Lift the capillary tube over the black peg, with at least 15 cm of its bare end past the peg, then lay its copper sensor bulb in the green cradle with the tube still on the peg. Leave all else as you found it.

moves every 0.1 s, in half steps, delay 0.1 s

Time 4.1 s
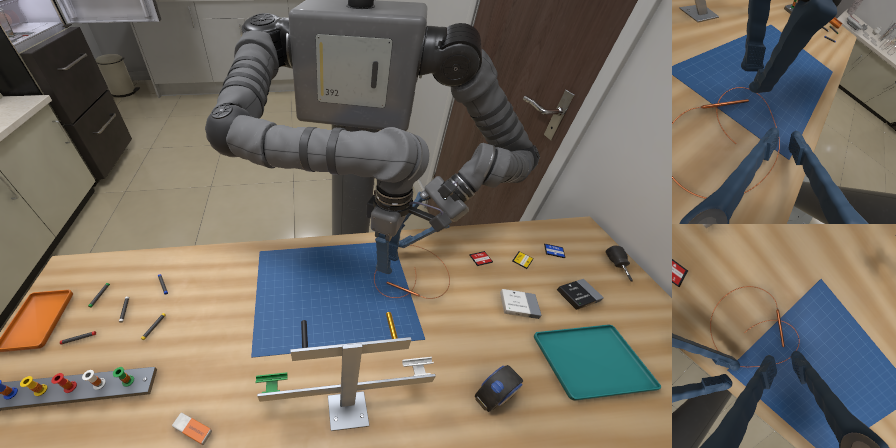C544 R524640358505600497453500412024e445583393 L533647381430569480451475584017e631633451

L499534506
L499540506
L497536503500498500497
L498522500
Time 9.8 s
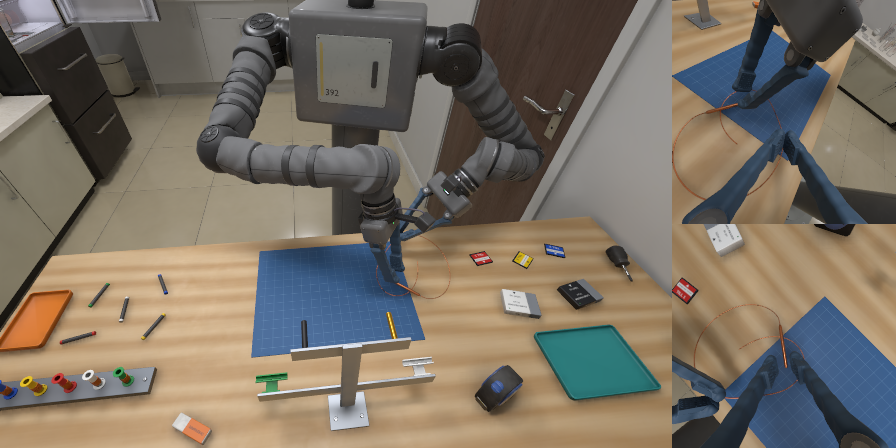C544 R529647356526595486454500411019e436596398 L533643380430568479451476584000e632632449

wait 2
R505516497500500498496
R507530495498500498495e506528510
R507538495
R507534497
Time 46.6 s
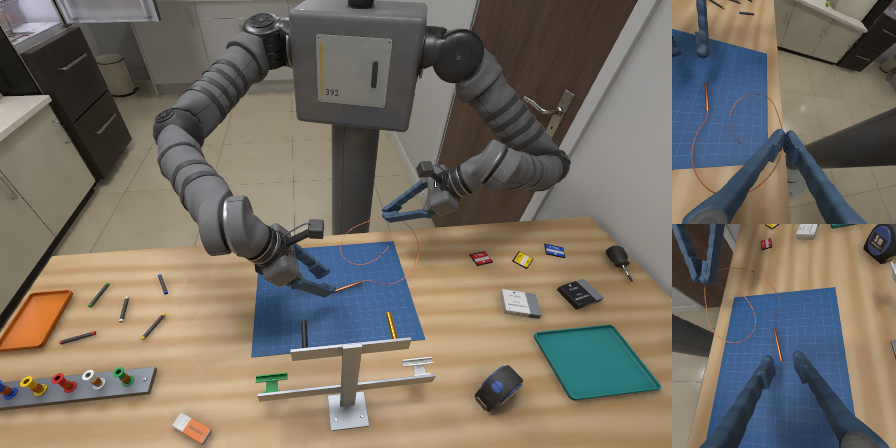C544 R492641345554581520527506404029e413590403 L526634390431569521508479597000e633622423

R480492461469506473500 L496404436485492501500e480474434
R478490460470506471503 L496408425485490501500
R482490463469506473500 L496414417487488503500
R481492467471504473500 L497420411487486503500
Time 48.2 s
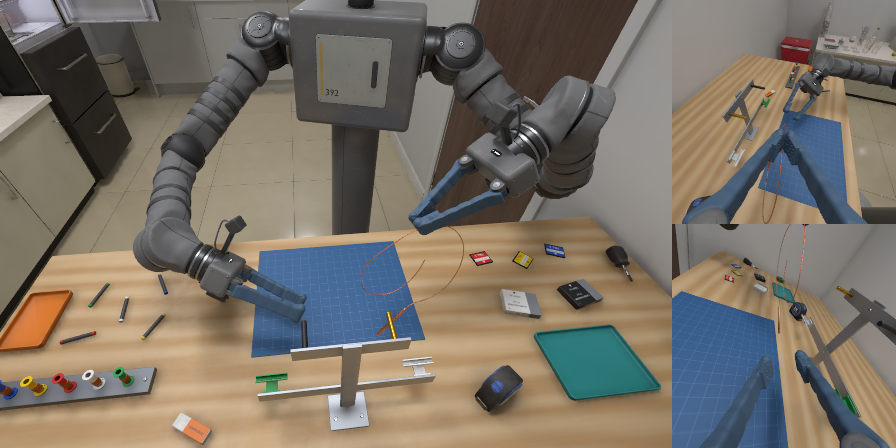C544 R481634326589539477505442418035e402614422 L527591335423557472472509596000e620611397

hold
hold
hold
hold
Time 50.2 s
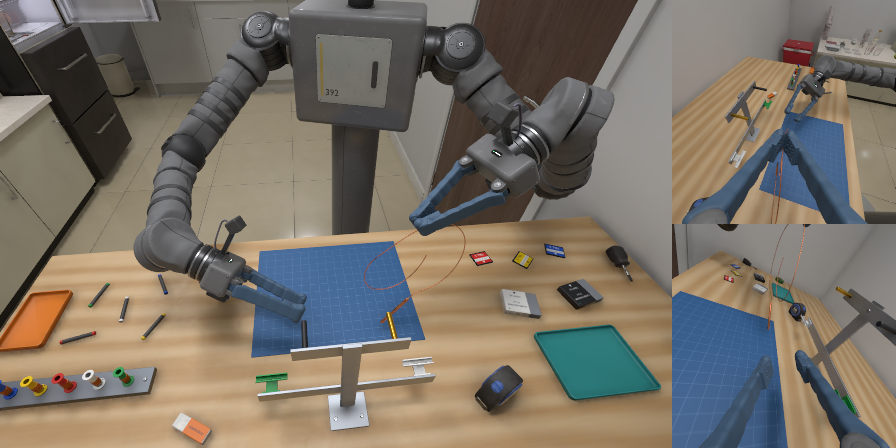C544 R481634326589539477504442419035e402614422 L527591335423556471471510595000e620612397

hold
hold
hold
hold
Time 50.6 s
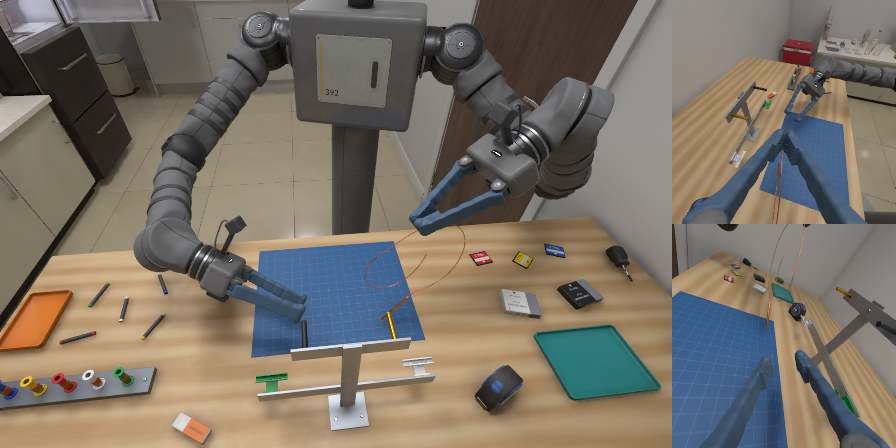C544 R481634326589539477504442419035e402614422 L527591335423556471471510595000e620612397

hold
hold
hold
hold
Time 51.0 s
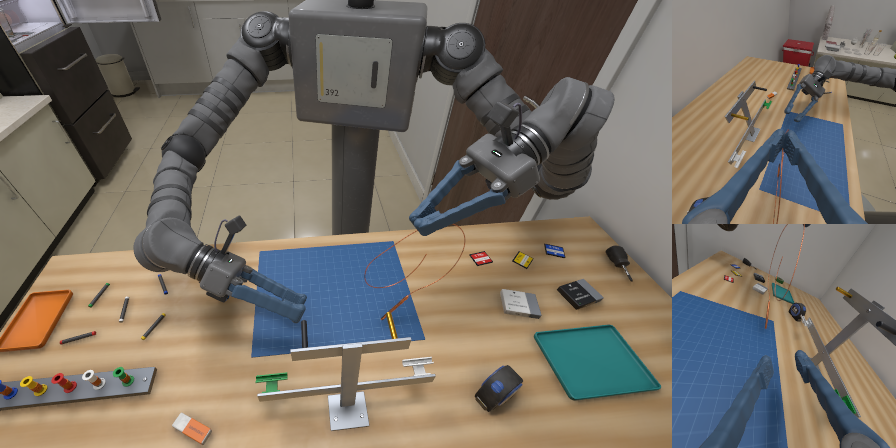C544 R481634326589539477504442419035e402614422 L527591335423556471471510595000e620612397

hold
R498490500502502490497 L492492498
R496482501506502481500 L480480496
R494476501508502475500 L465464490
R494474499508502473500 L452448485500502500500
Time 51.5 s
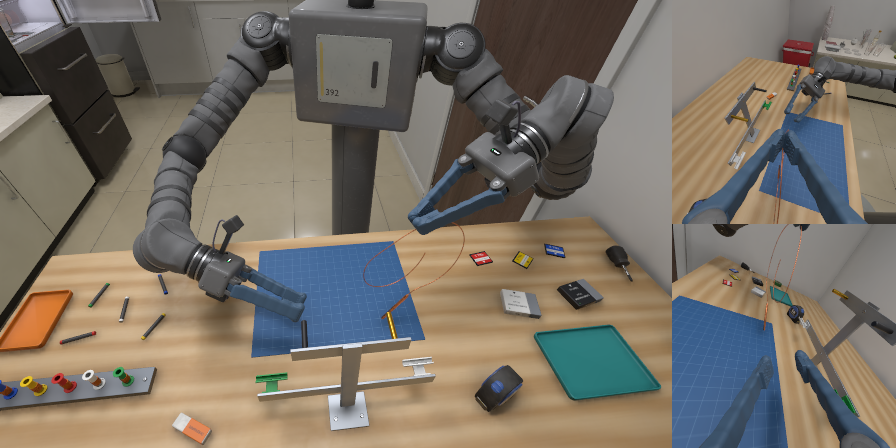C544 R481633326591535477501443418035e402615423 L526590335423556471471509595000e619611396

R497474497508502473500 L441434481
R498476500508502473500 L431424480
R498476498508500473500 L427420479500502500500
R500478498508500473500 L427420478e428440437
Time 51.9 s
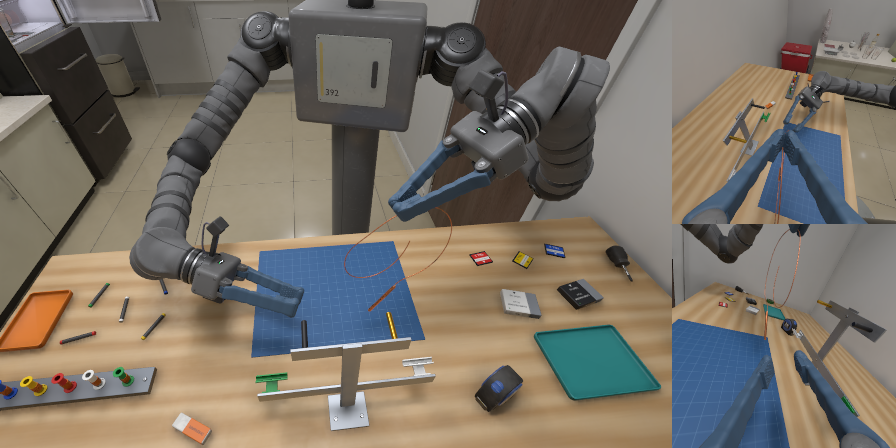C544 R480629326595521477491448415032e404617423 L516579332422556472472509596000e611603386

R502478498508500473500 L431426478e430444445
R504480499508500473500 L438434482e436450457
R505478497508500473500 L454448488498502502500
R507480497508498475500 L467464491
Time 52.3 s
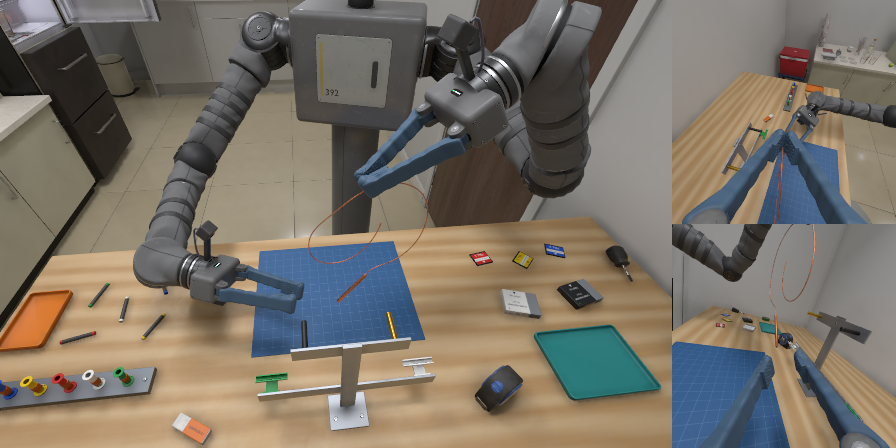C544 R480625326597506478483455412032e408620423 L503566328422557473473509596000e599593375

R505486497506498483500 L483480494
hold
L498498500
hold
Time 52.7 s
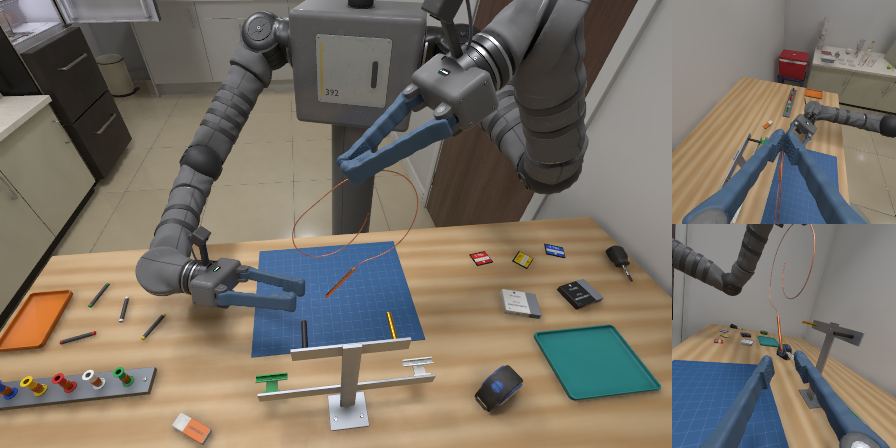C544 R481622325598496479479460411032e411621422 L499561327422556473474510596000e595589373

hold
R529496500500502498496
R553492500501502496493
R566490500
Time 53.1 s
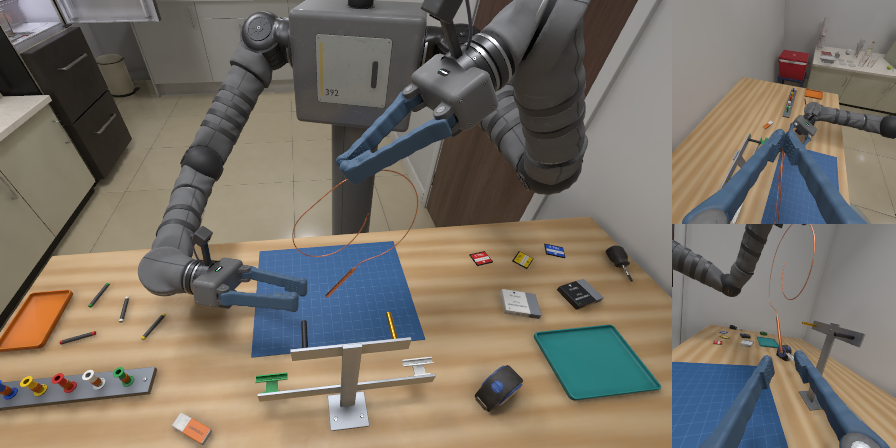C544 R484622325598495478478461411032e411622422 L499561327422556473474510596000e595589373

R554492496500502498490
R546494494
R539498492
R526498495
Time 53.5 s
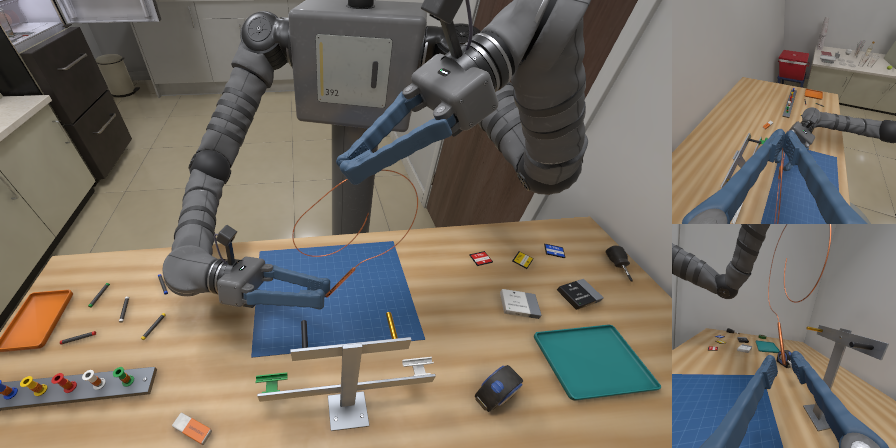C544 R493620324597494478477461411022e416624422 L499561327422556473474510596000e595589373

hold
hold
R500500500500500500478
hold
hold
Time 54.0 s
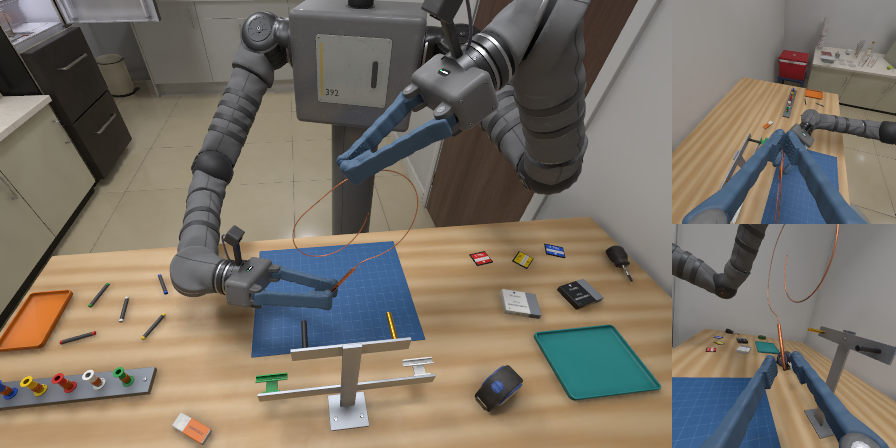C544 R496620324597494478477461411022e417624421 L499561327422556473474510596000e595589373

hold
hold
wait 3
L500500500500500498527
hold
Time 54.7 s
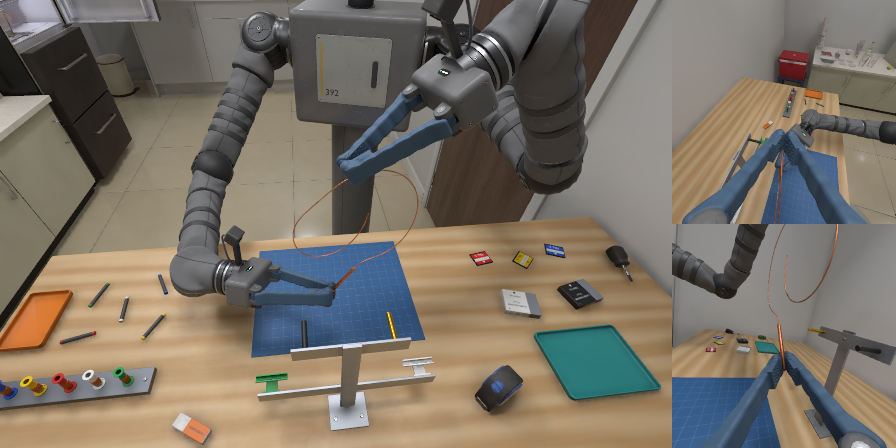C544 R496620324597494478477461411004e417624421 L499561327422556473474510596000e595589373

hold
hold
hold
hold
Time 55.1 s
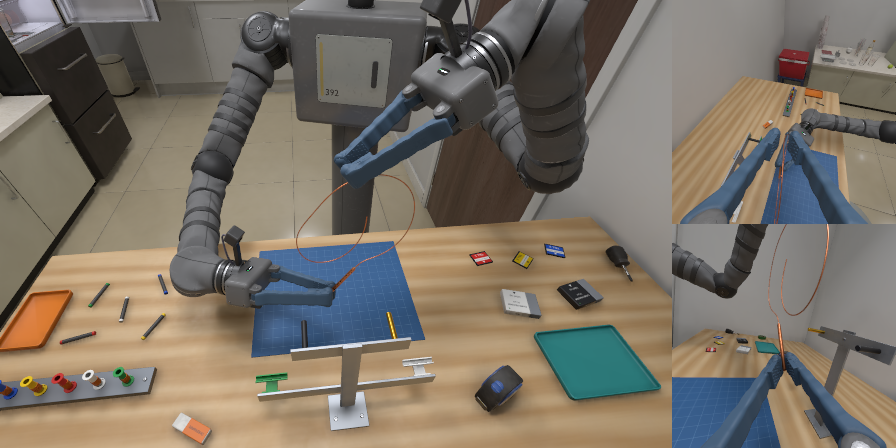C544 R496620324597494478477461411004e417624421 L499561327422557473474510596024e595589373

hold
hold
L505480503500500502504
L519448506
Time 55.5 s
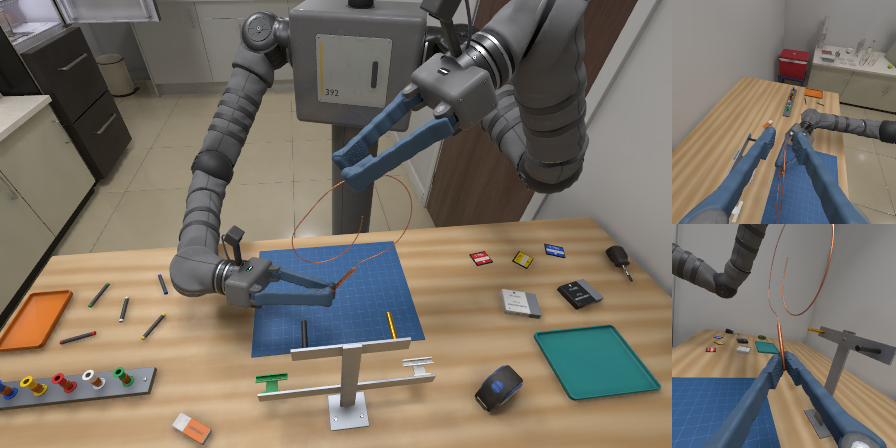C544 R496620324597494478477461411004e417624421 L499561327422557473474510596030e595588373

R491504496501500506500 L528424510
R477508491499502514500e487486495 L531420509
R462514485498502526500 L524434510
R451518481498504534500 L519448506
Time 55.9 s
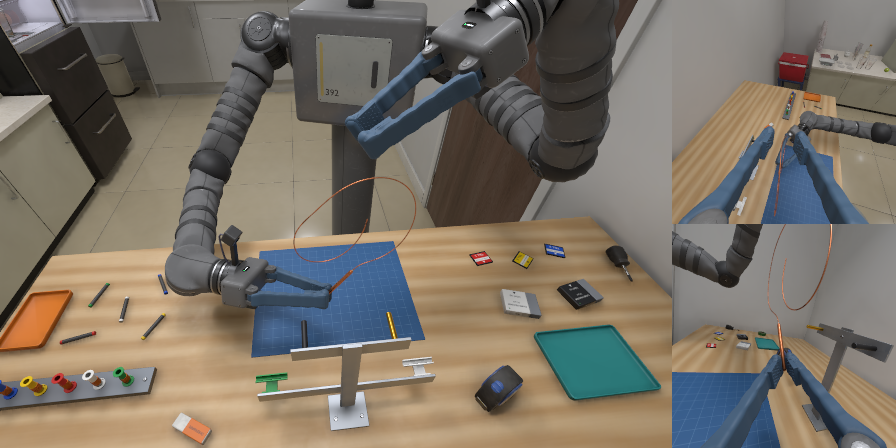C544 R493621323597499477478460411004e416623420 L504549328422556473474510596031e597581372

R441520479499504541500 L511464505
R434524475498504545500 L507478504
R428526474497504549500 L504490501
R426526473496506552500
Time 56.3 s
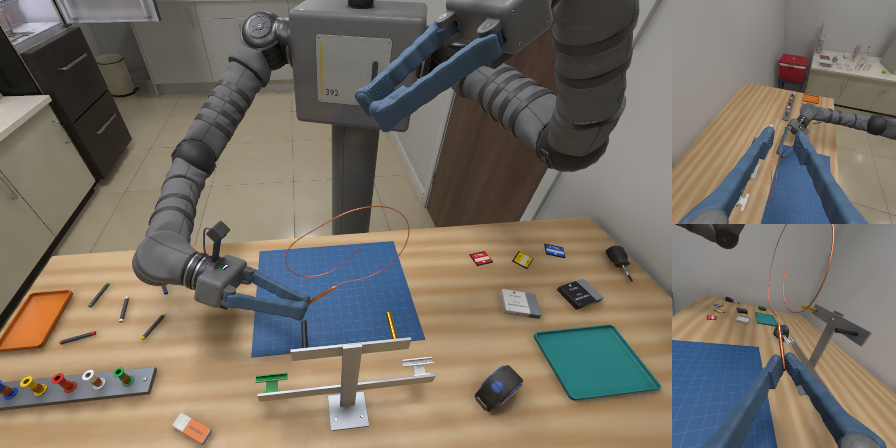C544 R483625319594522475487455412004e409616418 L506543329422556473474510596031e598575371

R422526472496506552500
R422526472496506552500
R426524473497506549500
R432522474498506547500
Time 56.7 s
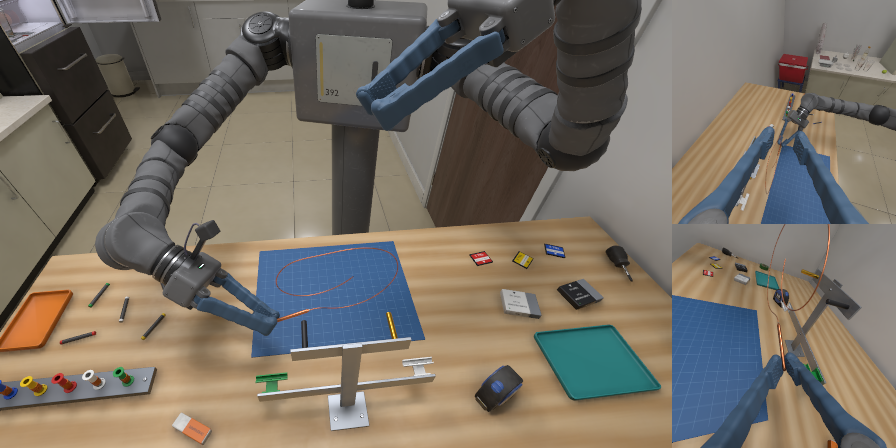C544 R469630314582550471499450413004e402604416 L506542329422556473474510596031e598575371

R439520478499504541500
R447516482500504535500
R460512487500502527500
hold
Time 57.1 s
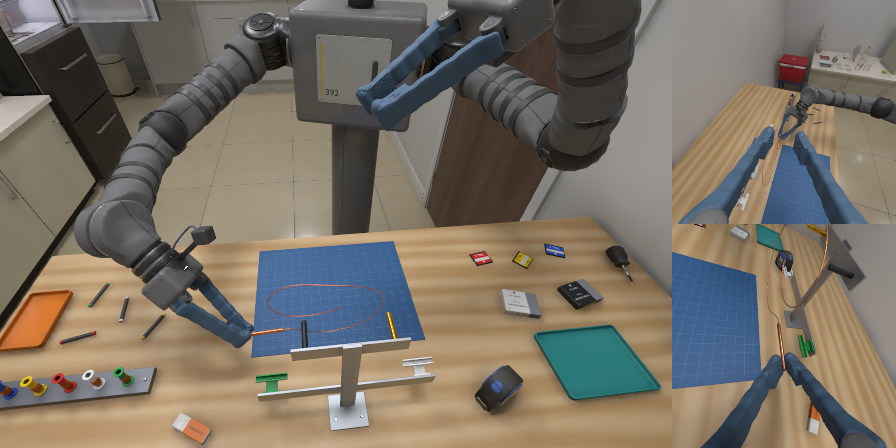C544 R459633311566568468509451413004e399595413 L506542329422556473474510596031e598575371

R493502496
hold
hold
hold
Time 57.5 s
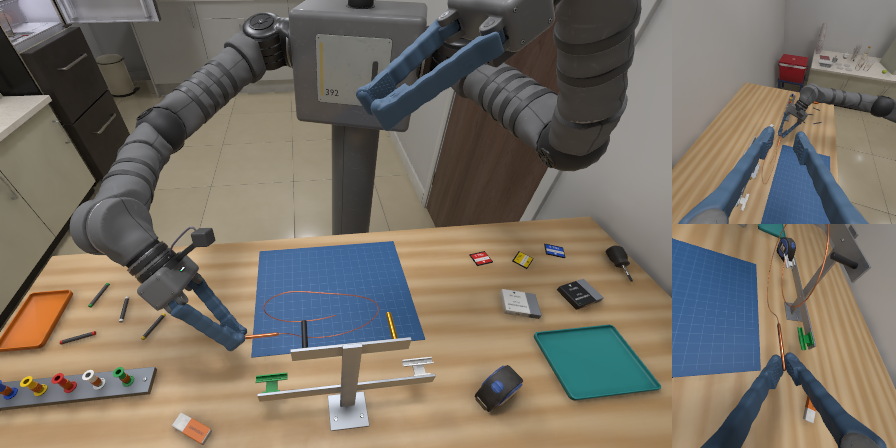C544 R457634310563571468511451413004e399593412 L506542329422556473474510596031e598575371

hold
hold
hold
hold
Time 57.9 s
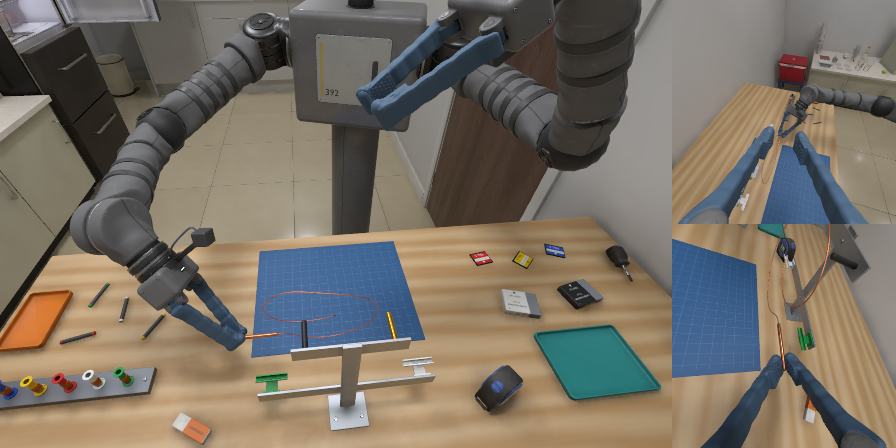C544 R457634310563570468511451413004e399593412 L506542329422556473474510596031e598575371

hold
hold
hold
hold
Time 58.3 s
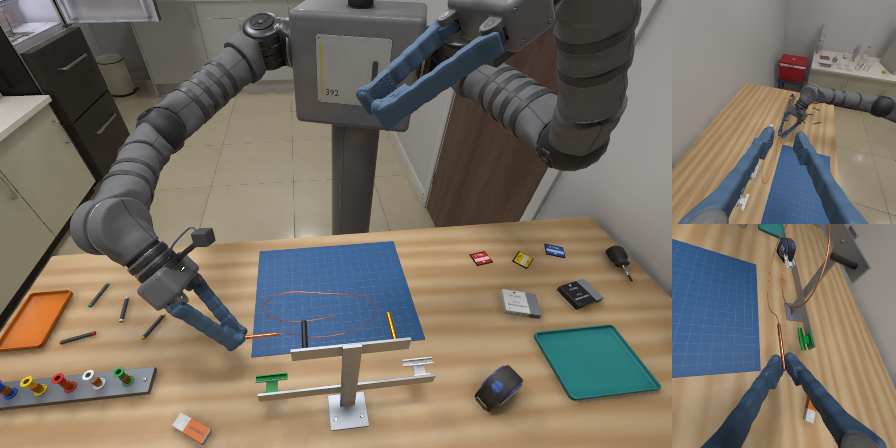C544 R457634310563570468511451413004e399593412 L506542329422556473474510596031e598575371

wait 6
R504502474
R505504450500502500500
R509504432
R509504432 L500500500
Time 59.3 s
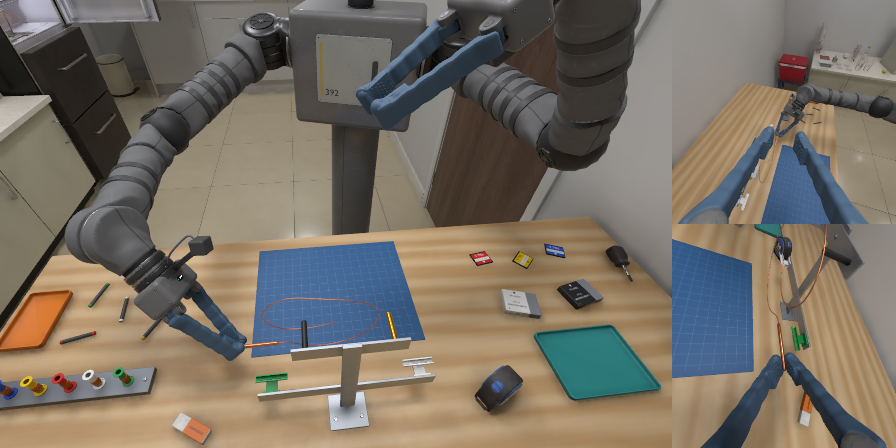C544 R458634303564570468511451413004e407590407 L506543329422556473474510596031e598575371

R514506448499502506500
R520508466498502508500
R524510483498502510500
R524510493498500508500
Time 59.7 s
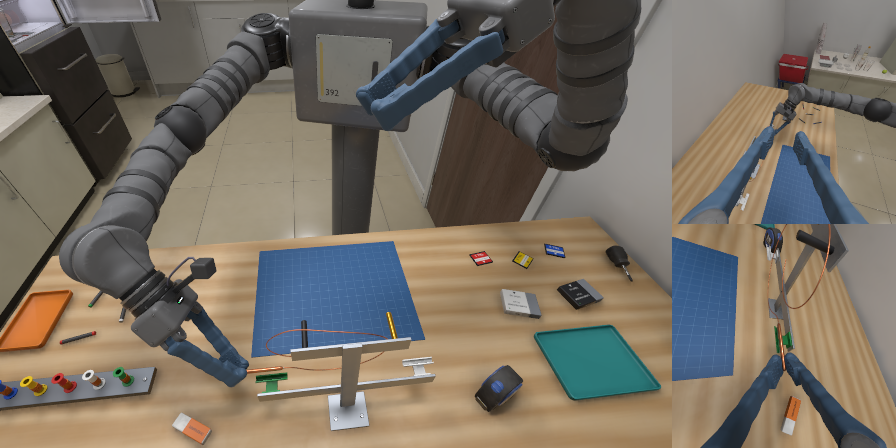C544 R460635296562572468511451413004e416587401 L506542329422556473474510596031e598575371

R517508498499500506500
hold
hold
hold
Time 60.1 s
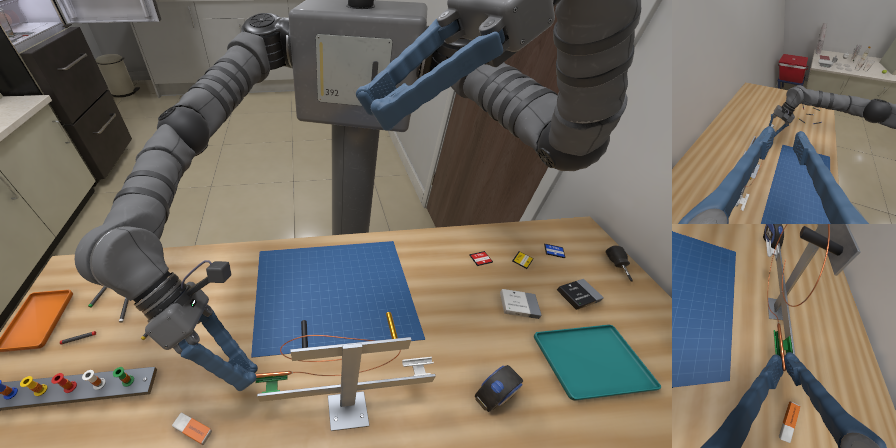C544 R463636296559574467513451414004e418587400 L506542329422556473474510596031e598575371

R500500500
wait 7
R500506500500500498500
R500512500501500496500
R500518500504500493500
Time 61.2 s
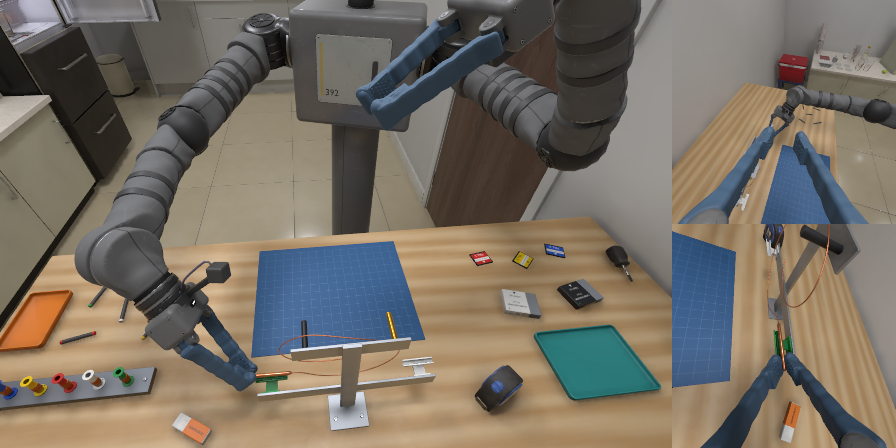C544 R463637296560573467513451414004e418587400 L506542329422556473474510596031e598575371

R502518500504498493500
R502514500
R502508500500500498510
hold
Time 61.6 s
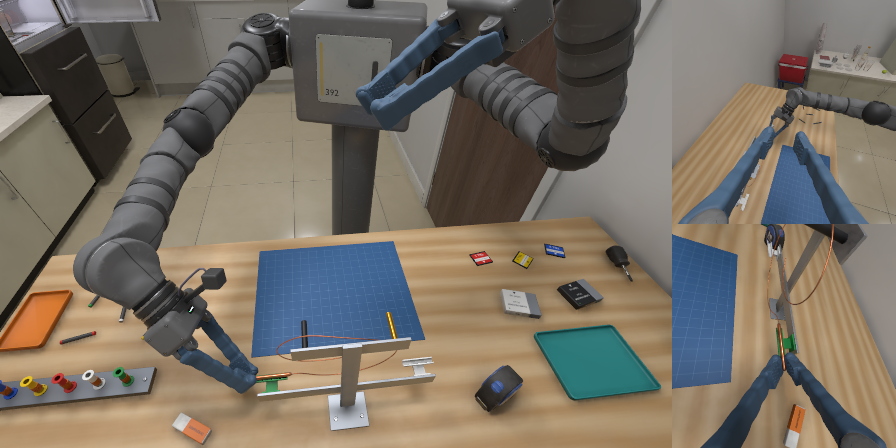C544 R463639296563571469511452413004e421587399 L506542329422556473474510596031e598575371

hold
hold
hold
hold
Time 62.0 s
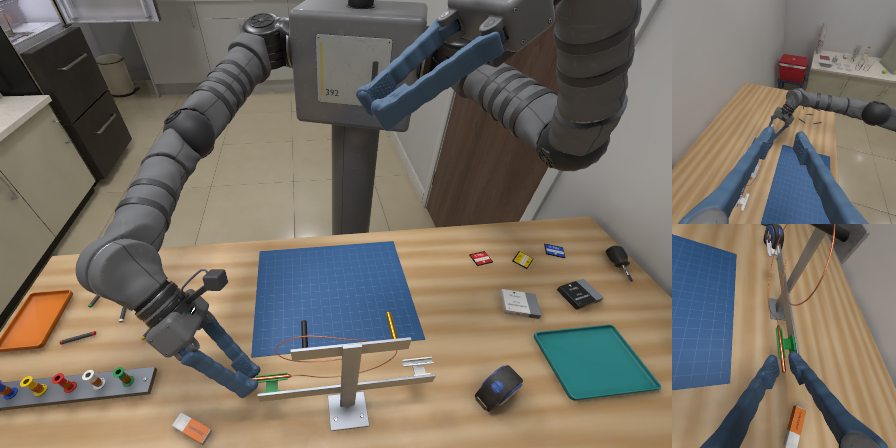C544 R463640296563571469511452413016e421588399 L506542329422556473474510596031e598575371

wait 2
R481488504
R461476508500500500513
R438462511
R429454517500500500534
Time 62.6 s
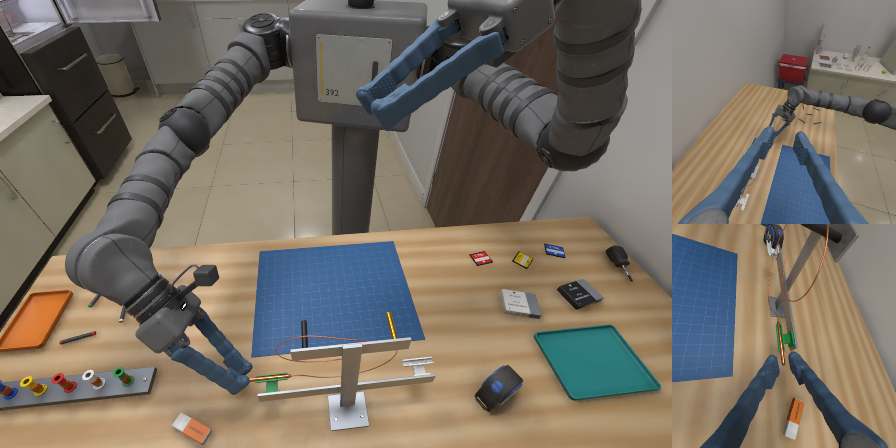C544 R459637296562571468511452413016e418587400 L506542329422556473474510596031e598575371

R418444520
R415442522
R439458515
R472478508
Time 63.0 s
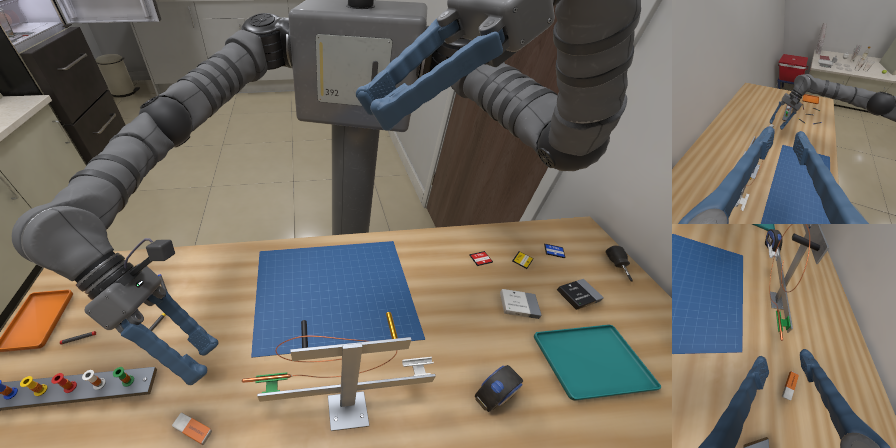C544 R445628300562571468511452413050e409583404 L506542329422556473474510596031e598575371

R493494503
hold
hold
hold
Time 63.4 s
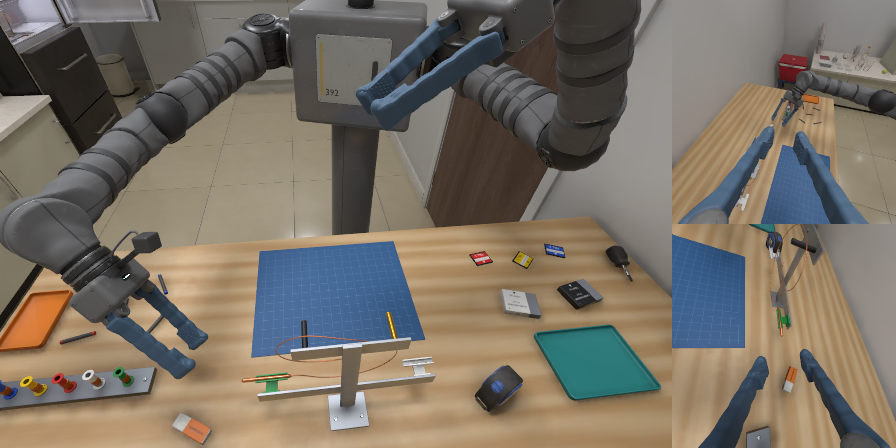C544 R443626300562571468511452413050e407582404 L506542329422556473474510596031e598575371

hold
hold
hold
hold
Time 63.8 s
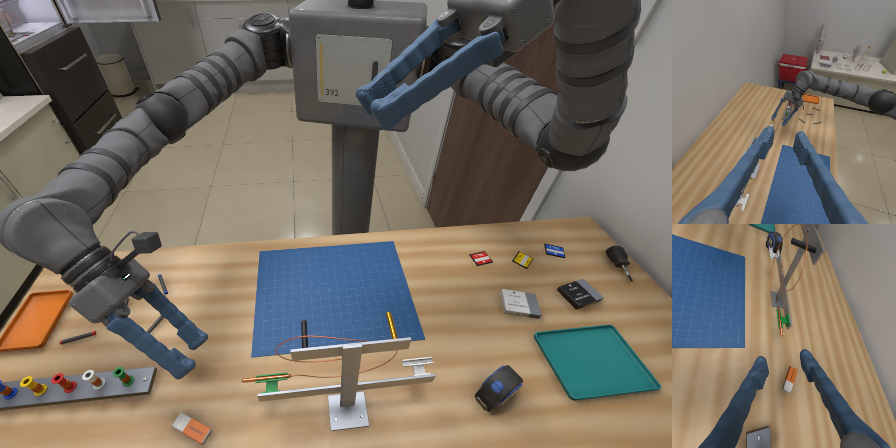C544 R443626300562571468511452413050e407582404 L506542329422556473474510596031e598575371

hold
hold
hold
hold
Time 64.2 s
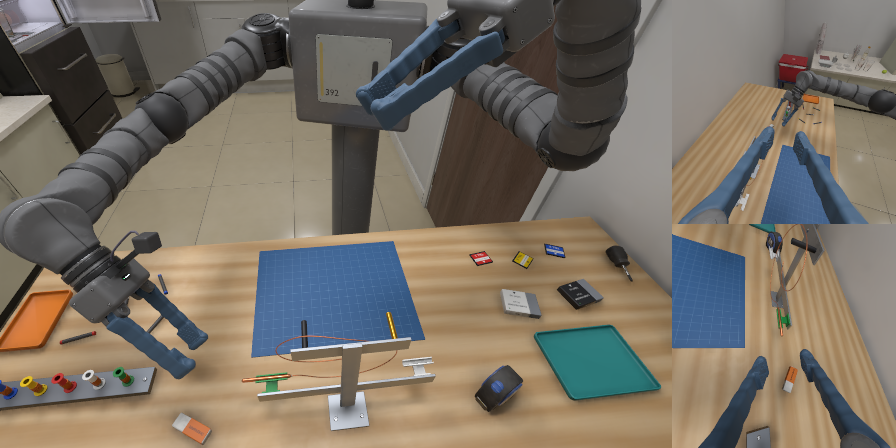C544 R443626300562571468511452413050e407582404 L506542329422556473474510596031e598575371

done
